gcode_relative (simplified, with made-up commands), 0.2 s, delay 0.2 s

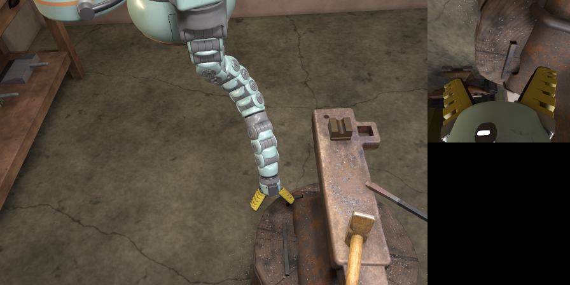R 488 106 575, 48 -8 -87, 16 99 0, 87. Camera 1101 -202 1735, -63 14 -76, 32 94 -9

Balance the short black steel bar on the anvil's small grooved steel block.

G91 G1 X0.2 Y-0.7 Z-4.0
